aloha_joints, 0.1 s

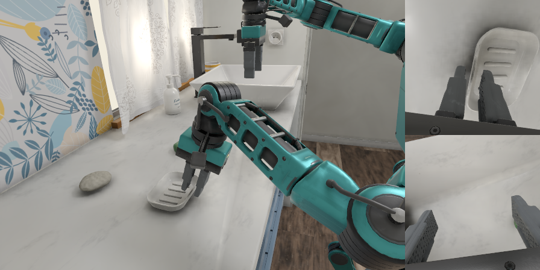R joints 108 18 -86 77 -75 103 -118, 483 -57 212, 0 0 -100, 0 100 0, 94. L joints 50 47 -37 97 55 -96 -60, 534 306 35, 32 0 -95, 95 0 32, 20. Torso joints 188. Camera 318 737 371, 36 -84 -41, -93 -37 -6
[0.872, 0.820, -0.647, 1.695, 0.958, -1.681, -1.049, 0.21, 1.891, 0.308, -1.506, 1.344, -1.304, 1.792, -2.066, 1.00, 0.188]

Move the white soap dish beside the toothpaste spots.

[0.862, 0.814, -0.654, 1.677, 0.946, -1.658, -1.057, 0.22, 1.891, 0.308, -1.506, 1.344, -1.304, 1.792, -2.067, 1.00, 0.188]
